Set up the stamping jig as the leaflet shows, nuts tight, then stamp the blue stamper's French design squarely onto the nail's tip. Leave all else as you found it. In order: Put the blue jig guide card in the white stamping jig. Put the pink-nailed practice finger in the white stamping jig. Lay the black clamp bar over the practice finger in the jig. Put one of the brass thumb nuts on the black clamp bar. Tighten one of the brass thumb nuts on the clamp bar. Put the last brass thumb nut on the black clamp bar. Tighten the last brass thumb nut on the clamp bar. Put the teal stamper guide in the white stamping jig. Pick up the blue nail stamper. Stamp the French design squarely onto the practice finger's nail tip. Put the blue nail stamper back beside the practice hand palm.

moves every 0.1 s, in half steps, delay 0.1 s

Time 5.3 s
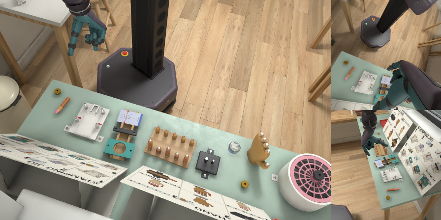C557 R450663409484584448550553569071t515489623i516604624m506544574r490540567l478539560e443561492

R544544480484532465500
R544546480485532467500
R544546480486534466500
R543548481488534467500
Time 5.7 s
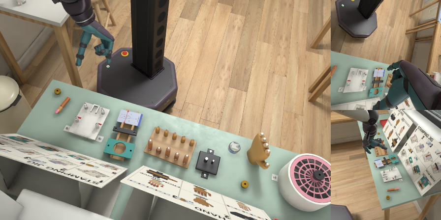C557 R457671405489581442571547553071t515489623i516604624m506544574r490540567l478539560e438564490

R543548481488536467500
R543548481489536469500
R544548480490536471500
R543550481490538471500
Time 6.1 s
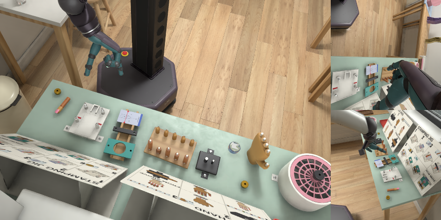C557 R465679401492579439587535534071t515489623i516604624m506544574r490540567l478539560e431570487

R544552480493538471500
R543554481493540471500
R541556479494540473500
R544560480494540473500
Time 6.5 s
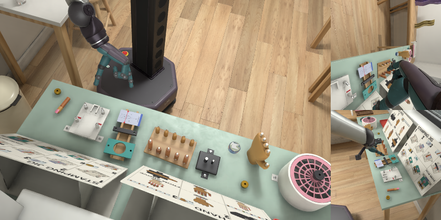C557 R472688397491578438597521512071t515489623i516604624m506544574r490540567l478539560e424579483

R546568479496540473500
R546576479498540475500
R541584479497534478500
R538586481498528482500
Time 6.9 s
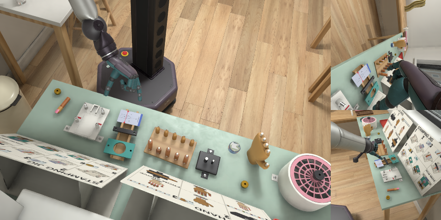C557 R479700393488578439599506489071t515489623i516604624m506544574r490540567l478539560e417594477

R528576488498518489500
R518560495
R509536499
hold
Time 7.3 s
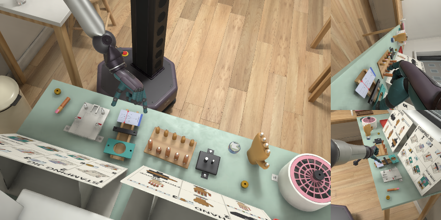C557 R483712391487579440598500479071t515489623i516604624m506544574r490540567l478539560e412613472

hold
hold
hold
hold
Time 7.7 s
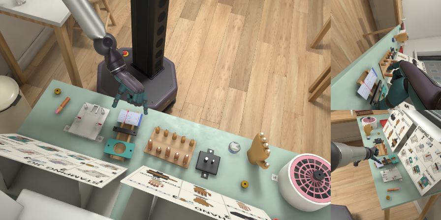C557 R484713391487579440598500479071t515489623i516604624m506544574r490540567l478539560e412616472

hold
R501498504
R501496504
hold
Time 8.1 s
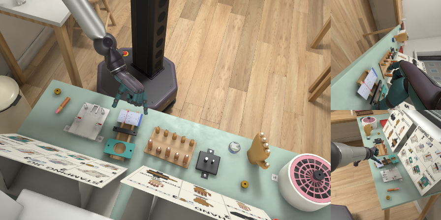C557 R484714391487579440598500479071t515489623i516604624m506544574r490540567l478539560e412616472

hold
R499498503
hold
hold
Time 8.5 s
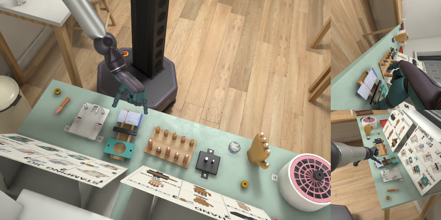C557 R484713391487579440598500479071t515489623i516604624m506544574r490540567l478539560e412616472

hold
hold
hold
R499516503500502500500t500501501
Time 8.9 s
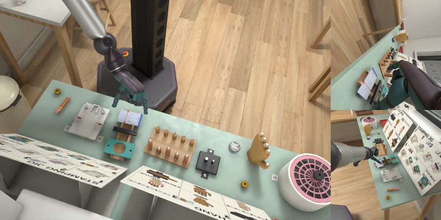C557 R484713391487579440598500479071t515489623i516604624m506544574r490540567l478539560e412616472

R498534504t500502501i499499501
R498554504
R497562502499502498500
R499556503
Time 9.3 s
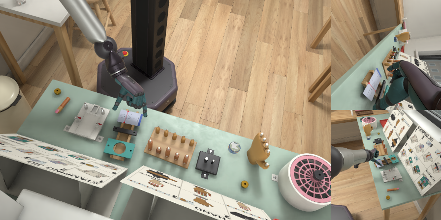C557 R483719391486579440598500478069t515490624i515604624m506544574r490540567l478539560e411620472

R499544503
R499526503
hold
hold
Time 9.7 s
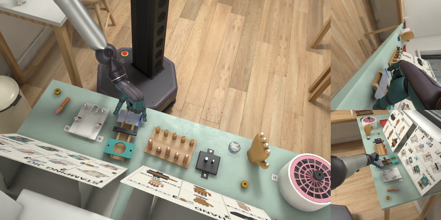C557 R483726391486579440597500477068t515491624i515603624m506544574r490540567l478539560e410630472

R501500502t500506500i500492501
Rt500512500
Rt500510500i500493500
Rt500504500i500495500
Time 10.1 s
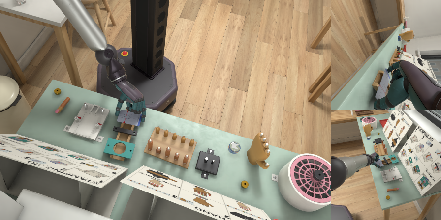C557 R483727391486579440597500477057t515498624i515597625m506544574r490540567l478539560e410630472

R499498503t500501501i500495501m500500499r500500499l501500499
Rt500504501i500493502m500500497r500500497l501500497
hold
Rt500508501i501493501m500500497r500500497
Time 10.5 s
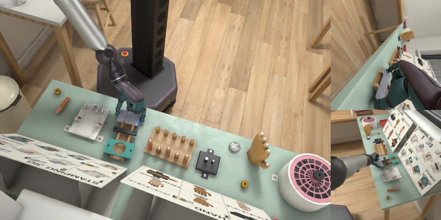C557 R483727391486579440597500477057t515498624i515595626m506544572r490540565l479539558e410630472

Rm500500497r500500497l500500498
Rm500500497l500500498
Ri500494500m500500497r500500497l500500498
hold
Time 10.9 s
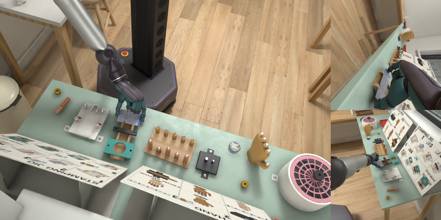C557 R483727391486579440597500477056t515498625i515595626m506544569r490540562l479539555e410630472

Rm500500498r500501498l500501499
R499496503
R499492503
R499488503
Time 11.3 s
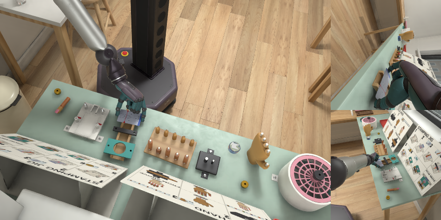C557 R483727391486579440597500477056t515498625i515595625m506544567r490541560l478540554e410630472

R499486503
R498476501
R496460501
R489444498502506499500
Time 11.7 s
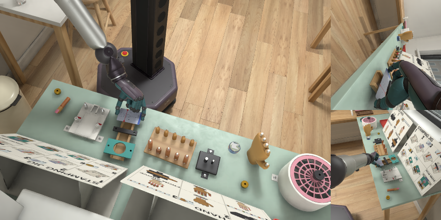C557 R483724391486579440597500477056t515498625i515595625m506544567r490541560l478540554e410628472

R475438495504518499500
R466442492508530497500
R462454490509540496500e516440499
R462464490511546495500e516450499
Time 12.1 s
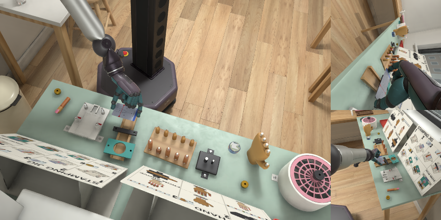C557 R479715390481580444594499467056t515498625i515595625m506544567r490541560l478540554e411617472

R463474489511548495500
R464480490511548495500
R466484489510548493500
R467486491510550493500e518482490
